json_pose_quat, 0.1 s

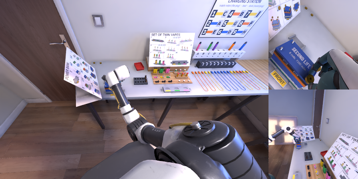R 579 -234 102, 1 -1 -100, 97 -25 2, 5, tips 8 32 124, 19 59 125, 7 45 78, -10 40 69, -21 39 62. Base. Head -32 47. Camera 77 -45 646, 55 -36 -75, -53 -85 2
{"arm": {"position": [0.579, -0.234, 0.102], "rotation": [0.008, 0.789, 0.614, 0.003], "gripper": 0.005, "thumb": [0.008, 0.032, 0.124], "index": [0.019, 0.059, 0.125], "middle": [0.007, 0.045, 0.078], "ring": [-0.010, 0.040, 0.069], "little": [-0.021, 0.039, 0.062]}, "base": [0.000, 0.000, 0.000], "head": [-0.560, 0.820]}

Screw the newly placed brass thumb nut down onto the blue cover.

{"arm": {"rotation": [0.009, 0.790, 0.613, 0.003], "gripper": 0.000, "thumb": [0.018, 0.040, 0.122], "index": [0.017, 0.054, 0.122], "little": [-0.021, 0.039, 0.061]}, "head": [-0.559, 0.821]}
